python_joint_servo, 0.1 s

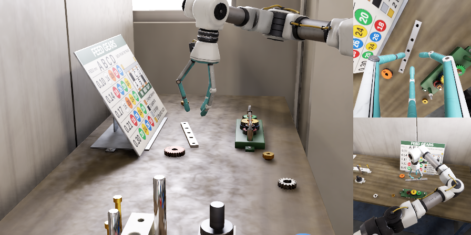R joints 85 99 -69 102 -92 96 42, 387 -563 975, 9 -9 -99, -76 63 -13, 45, tips 0 -29 200, 25 15 200, -25 15 199. Torso joints 298. Base. Camera 1200 429 1324, -57 -77 -28, -80 60 -1
arm.servo_j([1.483, 1.735, -1.200, 1.788, -1.602, 1.678, 0.740])
arm.gripper.move(0.045)
arm.move_thumb(0.000, -0.029, 0.200)
arm.move_index(0.025, 0.015, 0.200)
arm.move_middle(-0.025, 0.015, 0.199)
torso.move(0.298)
base.move(0.000, 0.000, 0.000)

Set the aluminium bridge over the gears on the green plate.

arm.servo_j([1.446, 1.655, -1.225, 1.614, -1.558, 1.700, 0.487])
arm.move_thumb(0.000, -0.029, 0.199)
